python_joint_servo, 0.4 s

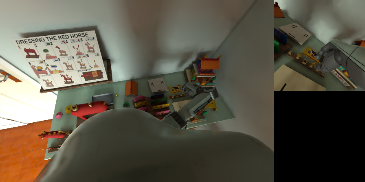R joints 75 34 58 38 -77 -71, 375 -577 98, 6 -1 -100, 99 -13 6, 14, tips 19 40 148, 31 73 149, 8 73 150, -13 48 80. Torso joints 675. Base. Head -19 60. Camera 93 -22 910, 47 -16 -87, -33 -95 0
arm.servo_j([1.306, 0.589, 1.019, 0.663, -1.347, -1.236])
arm.gripper.move(0.014)
arm.move_thumb(0.019, 0.040, 0.148)
arm.move_index(0.031, 0.073, 0.149)
arm.move_middle(0.008, 0.073, 0.150)
arm.move_ring(-0.013, 0.048, 0.080)
torso.move(0.675)
base.move(0.000, 0.000, 0.000)
head.move(-0.333, 1.054)

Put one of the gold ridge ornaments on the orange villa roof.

arm.servo_j([1.294, 0.616, 0.923, 0.677, -1.277, -1.266])
arm.move_ring(-0.013, 0.049, 0.080)
